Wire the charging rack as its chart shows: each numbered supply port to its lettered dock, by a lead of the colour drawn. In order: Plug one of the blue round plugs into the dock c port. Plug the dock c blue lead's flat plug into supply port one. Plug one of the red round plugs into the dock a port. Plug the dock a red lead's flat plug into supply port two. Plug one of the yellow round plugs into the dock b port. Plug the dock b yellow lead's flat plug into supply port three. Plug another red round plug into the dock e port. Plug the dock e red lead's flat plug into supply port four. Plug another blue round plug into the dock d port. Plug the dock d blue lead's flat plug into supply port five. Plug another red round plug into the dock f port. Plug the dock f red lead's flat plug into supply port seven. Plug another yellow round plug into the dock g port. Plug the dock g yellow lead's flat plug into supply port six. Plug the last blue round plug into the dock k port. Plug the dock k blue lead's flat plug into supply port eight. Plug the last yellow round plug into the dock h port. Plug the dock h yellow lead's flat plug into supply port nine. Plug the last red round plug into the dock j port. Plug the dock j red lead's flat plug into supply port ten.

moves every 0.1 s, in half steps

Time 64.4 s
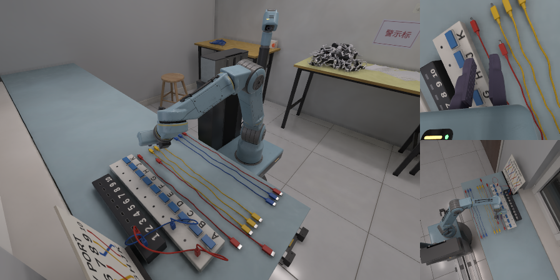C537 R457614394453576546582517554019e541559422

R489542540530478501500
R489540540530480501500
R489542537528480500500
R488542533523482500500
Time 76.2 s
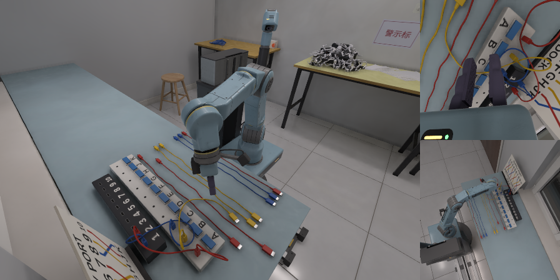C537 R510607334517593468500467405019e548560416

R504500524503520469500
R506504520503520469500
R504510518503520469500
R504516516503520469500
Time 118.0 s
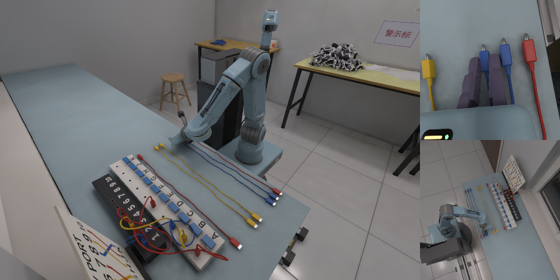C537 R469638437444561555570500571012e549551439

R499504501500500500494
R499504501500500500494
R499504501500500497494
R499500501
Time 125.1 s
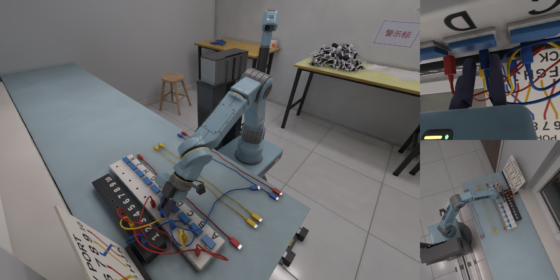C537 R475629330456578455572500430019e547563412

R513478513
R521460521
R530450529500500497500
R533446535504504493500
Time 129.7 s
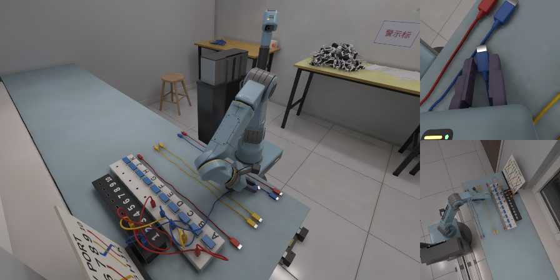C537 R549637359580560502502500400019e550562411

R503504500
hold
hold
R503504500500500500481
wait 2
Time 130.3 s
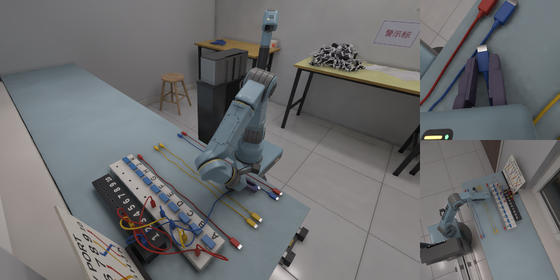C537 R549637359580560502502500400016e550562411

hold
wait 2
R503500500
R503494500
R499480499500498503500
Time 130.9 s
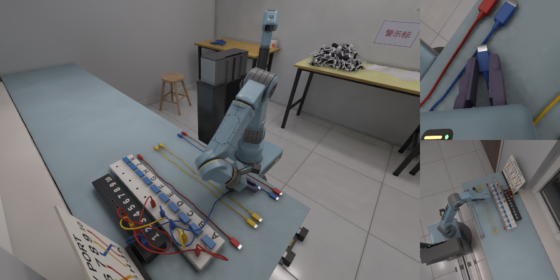C537 R549637359580560502502500400015e551562412

R489466497499498504500
R473458493494496511500
R450454488490492518500
R435454484489490526500
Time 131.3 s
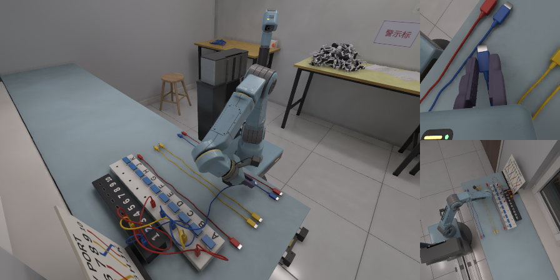C537 R543628358574567502506497400015e550560415

R426456481488488530500
R422454480486486531500
R421454478486486531500
R421454478485486533500
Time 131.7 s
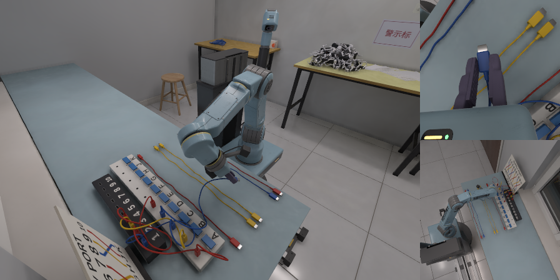C537 R526618353557582501518490402015e547561415

R421456478485488533500
R421454478485488533500
R419454477485486533500
R416462477486486531500
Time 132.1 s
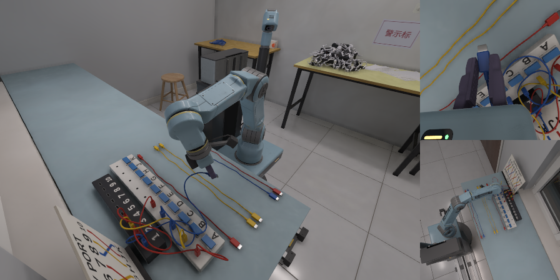C537 R509607349535594496530485406015e543563413

R413472477486488531500
R412484475485488533500
R406494473485486533500
R405502471485486533500
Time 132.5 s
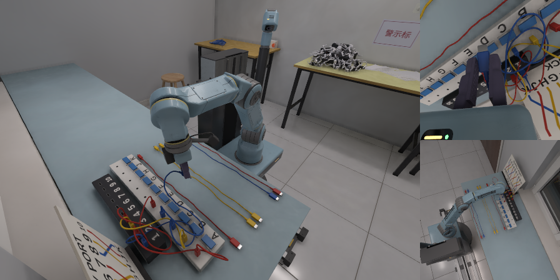C537 R489603343512599488544484411015e536568409

R404502473485488533500
R405500474485488533500
R405502471485486533500
R404502470485486533500
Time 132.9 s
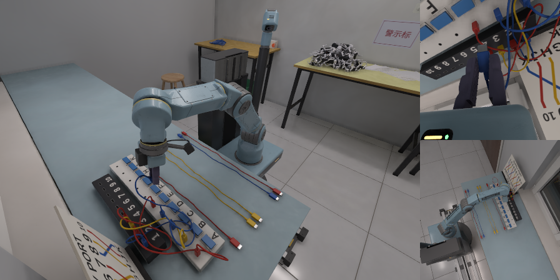C537 R468603338490597478556487418015e528575405

R406500470485488533500
R413506474485488533500
R426518478485486533500
R446534481486488531500
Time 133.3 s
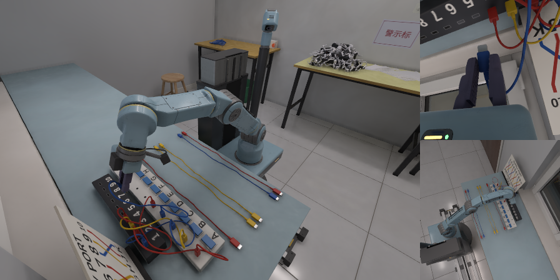C537 R449605332470589466566494425015e522580404

R472550489488490527500
R491558494489492520500
R499556499493496513500
R501548499497498506500
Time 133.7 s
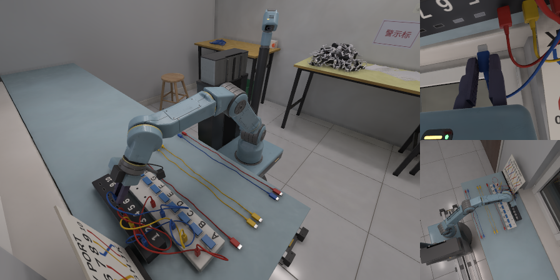C537 R445616331459581458571500430015e526574407

R503536500
R503520500
R501508499
hold
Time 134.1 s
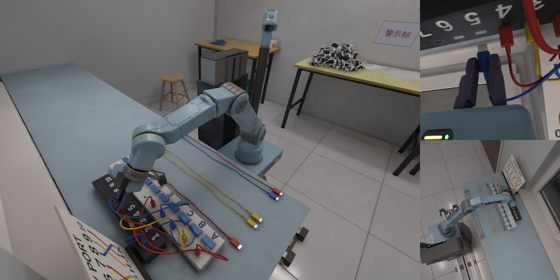C537 R445621331458580457571500430015e526574407

hold
R500508500497500503500
R500516500496498504500
R500520500496498504500
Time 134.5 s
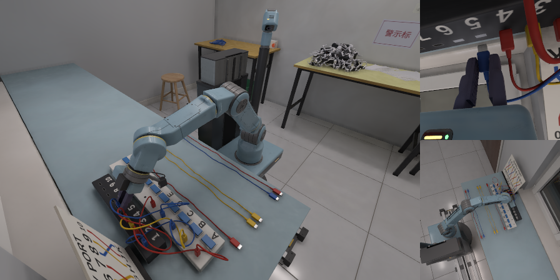C537 R445623330457579456572500430015e527574407

R497518500
R499516499
R500516500
R501518501
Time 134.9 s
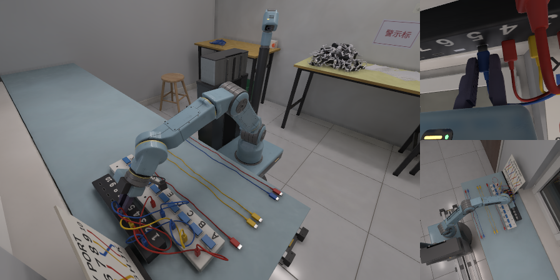C537 R445626330456578455572500431015e526574408

R501524501
R501528501
R501530501
R501522501
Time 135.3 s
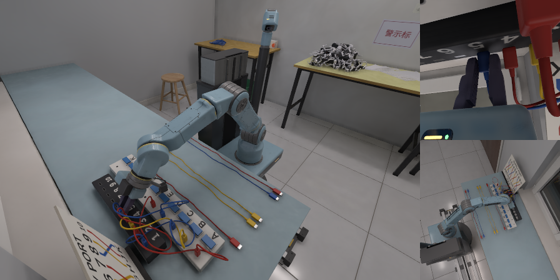C537 R445628330455576454572501431015e527574408

hold
hold
R501510501
R501500501
R501498501
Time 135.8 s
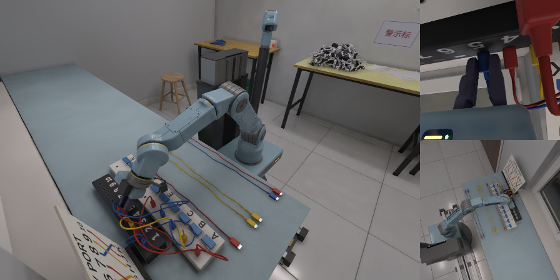C537 R445628330456577454572500431015e526574407

hold
hold
R501498501500500500510
R501498501500500500504
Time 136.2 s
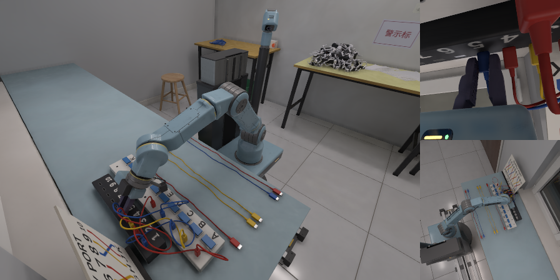C537 R445628330456578455572500431015e526574407

hold
hold
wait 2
R503494503
R509486508
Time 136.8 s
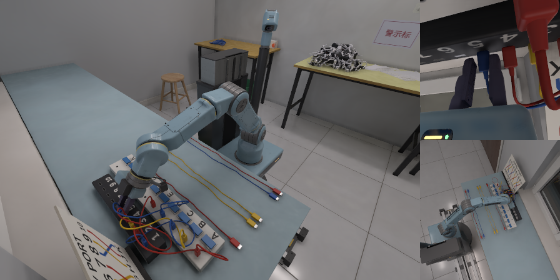C537 R445627331456578455572500431019e527573408

R519468518
R529452528
R533444532506496500500
R530446532514490500500
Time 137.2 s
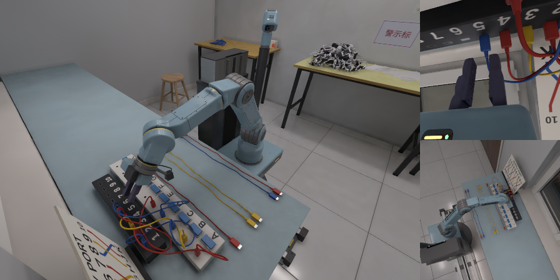C537 R451618336457578455573501431019e532567413

R527452529520484500500
R524460527525480500500
R520468528528478500500
R513478532530476501500
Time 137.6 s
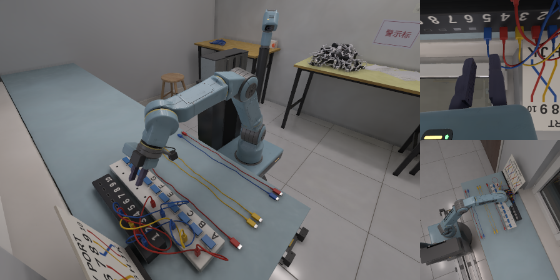C537 R456608343462585464582513444019e535564417

R502488538530476501500
R495496545531476500500
R489500551530476498500
R488502552528476500500
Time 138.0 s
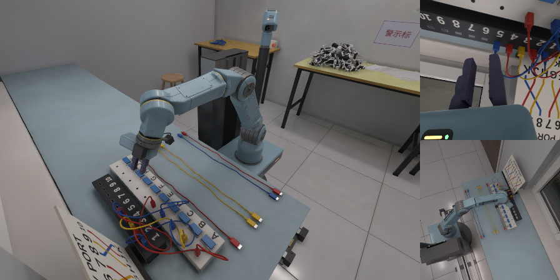C537 R456607352467592478590523464019e533564418

R488502550530476501500
R489502551530476501500
R489502551530476498500
R488500552531478500500
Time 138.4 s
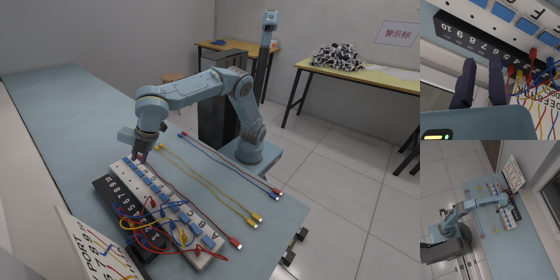C537 R453607364470595493595529487019e531564419

R486500551530478501500
R488500552530476501500
R488500552530476501500
R488500550528476500500
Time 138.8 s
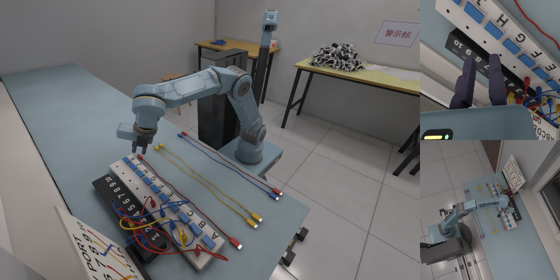C537 R450607375469595509595530511019e530564421

R486498551528476500500
R486498551530476501500
R488502550531476500500
R489508543530478501500
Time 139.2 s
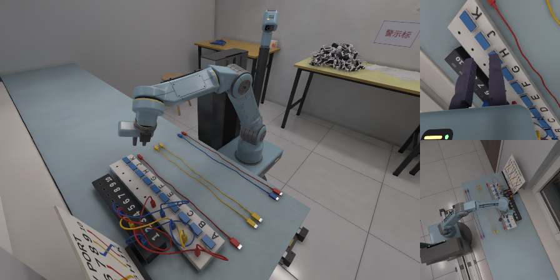C537 R447607386466591524590525535019e531563422

R490520533530478501500
R493532521528476500500
R494544514528476500500e500504494
R496546513530476501500e500504492
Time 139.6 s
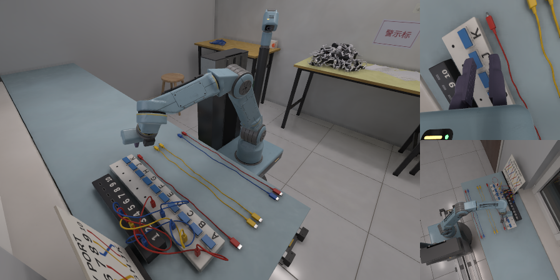C537 R446614392460584537582515555019e531563421

R497546511530476501500
R497544511530476501500
R493544513524480501500
R490548513516488501500
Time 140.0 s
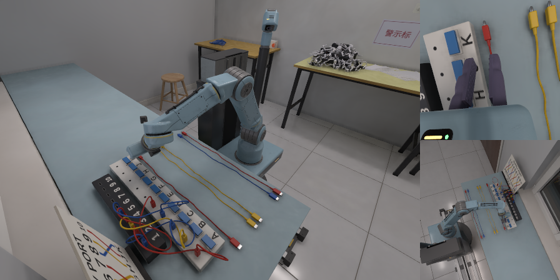C537 R445623394453576546573504569019e532564418

R490544513508494500500
R490536510
R493522507
hold
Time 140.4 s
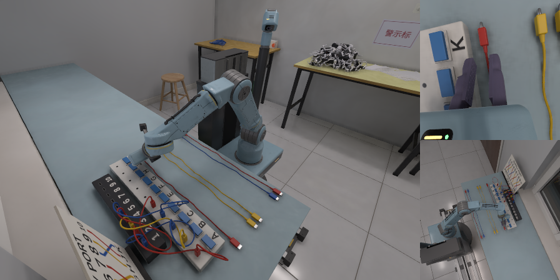C537 R443632397451573548570499572019e530566417

hold
hold
R492504509500500500497
R482508519
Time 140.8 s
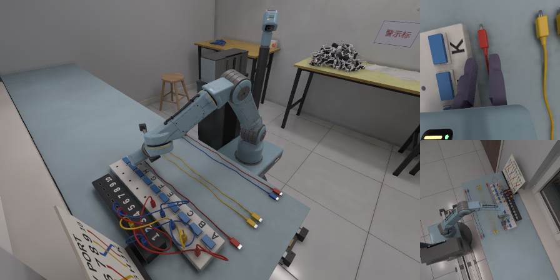C537 R441632398451573548570500572016e529566417

R476510524
R475512526499502501500
R480514520
R489514511
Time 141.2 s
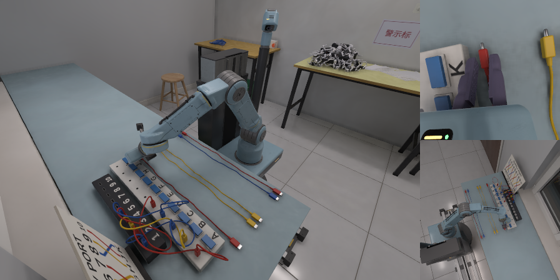C537 R437635403451573548570500571016e526567418

R494512506
R496510504
R497506503
hold
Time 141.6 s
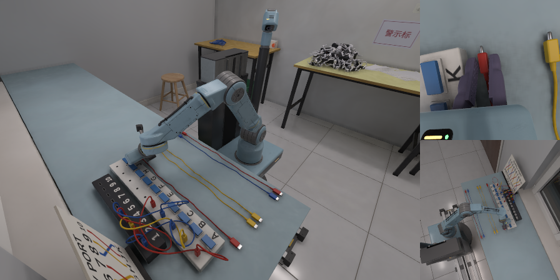C537 R436637404451573548570500571016e525568417

hold
R500500500500500500484
hold
hold
hold
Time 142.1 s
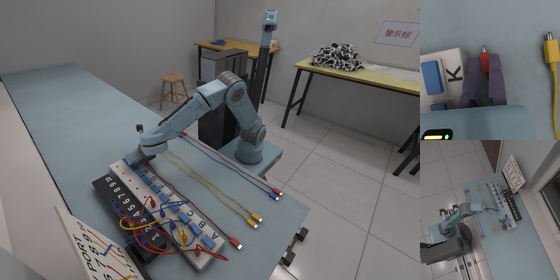C537 R436637404451573548570500571011e525568417

hold
R499494501
R494486506499500499500
R490474518497500497500
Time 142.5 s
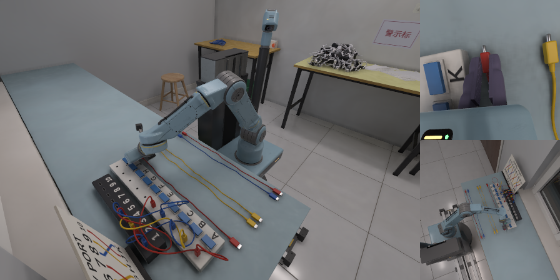C537 R436636404451573548570500571011e525567418

R488464533494500494500
R485458550489500489500
R484456560483502483500
R488452550477506486500
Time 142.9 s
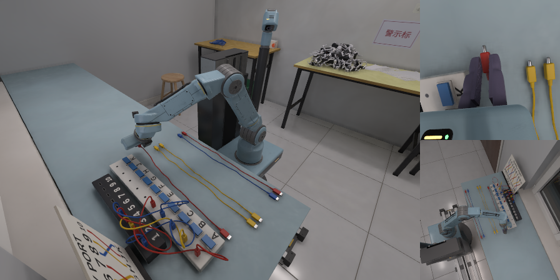C537 R432627414458581542571500571011e524563427

R495450528476510490500
R504448501474516495500
R508448483473522496500
R510446473473524499500
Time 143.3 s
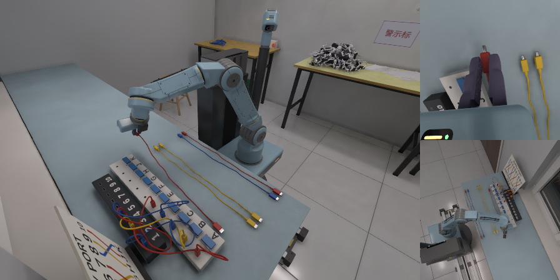C537 R433615416466590529579510561011e524561434

R508448472473524499500
R514452469472524500500
R518460464472524500500
R525474457473522499500
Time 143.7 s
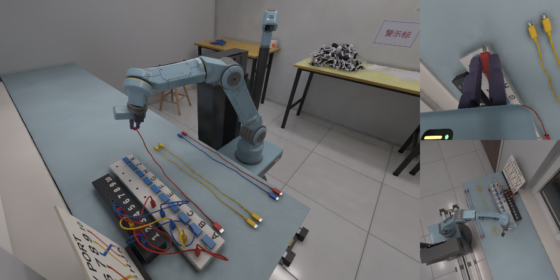C537 R436605409470594515588521542011e525560435

R529488453473522499500
R535494447472524500500
R536498443472524500500
R536502443472524500500
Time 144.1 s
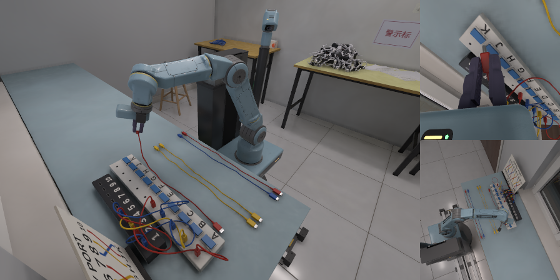C537 R443603397472596500594528521011e529558435

R536500446472524500500
R536500446473524499500
R536500446473522499500
R536500446472522500500
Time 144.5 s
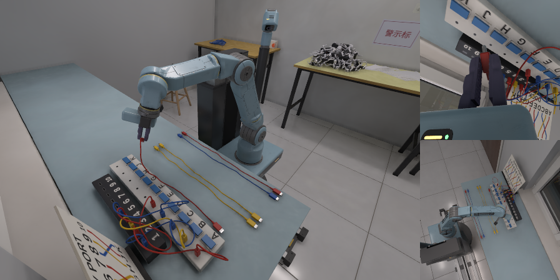C537 R451603385471595485596529498011e535556435

R535498444472524500500
R535498444472524500500
R536498446472522500500
R536496446472522500500
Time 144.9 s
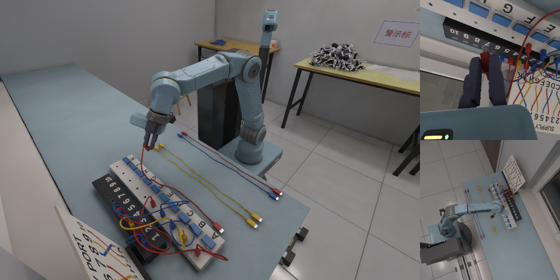C537 R459603373467590471593526475011e541553436

R535498444472524500500
R532500447472524500500e517494505
R528504452472524500500
R514516457472524497500
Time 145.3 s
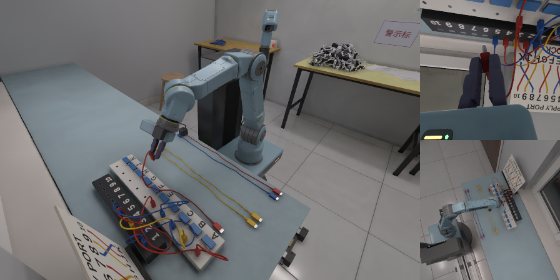C537 R465603362460582459586519453011e546552437

R501526462472522497500
R486536469472522500500
R479542473473522502500
R474544475477520500500
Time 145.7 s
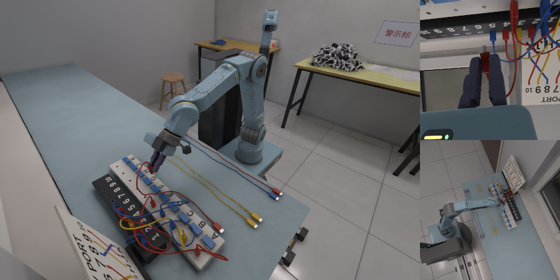C537 R463610354453573450577506436011e545553434

R476546476483516500500
R476548476489510500500
R479542479
R481534485
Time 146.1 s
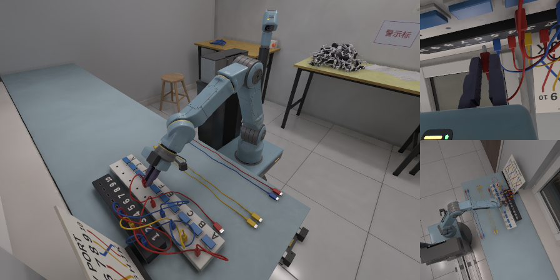C537 R458620349449568448571500430011e540557427

R489522489
R496510496
hold
hold
